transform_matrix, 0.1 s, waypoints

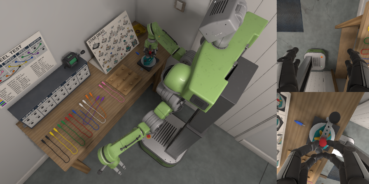R 457 -201 126, 0 0 -100, -92 -40 0, 16, tips 19 -15 146, 18 17 146, -18 7 143, -18 -4 142. L 151 567 152, 1 -1 -100, 100 0 1, 126, tips 18 74 147, 18 -74 147, -18 -74 147, -18 74 147. Base. Camera -26 639 1309, 26 -39 -88, -79 -62 4
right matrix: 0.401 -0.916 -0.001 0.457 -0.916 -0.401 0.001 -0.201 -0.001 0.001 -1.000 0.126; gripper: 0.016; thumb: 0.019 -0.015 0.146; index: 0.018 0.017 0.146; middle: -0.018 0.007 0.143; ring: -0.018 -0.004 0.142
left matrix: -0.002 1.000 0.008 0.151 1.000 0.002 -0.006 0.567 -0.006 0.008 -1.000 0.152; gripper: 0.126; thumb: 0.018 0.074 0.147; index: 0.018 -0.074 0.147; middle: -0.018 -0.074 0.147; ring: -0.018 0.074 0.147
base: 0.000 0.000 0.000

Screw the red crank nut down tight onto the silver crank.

right matrix: -0.335 -0.942 -0.002 0.470 -0.942 0.335 0.001 -0.201 0.000 0.002 -1.000 0.127; gripper: 0.002; thumb: 0.019 0.002 0.139; index: 0.018 -0.006 0.135; middle: -0.018 -0.007 0.136; ring: -0.018 0.008 0.136
left matrix: 0.008 1.000 -0.001 0.151 1.000 -0.008 -0.002 0.567 -0.002 -0.001 -1.000 0.152
base: 0.001 0.000 0.000
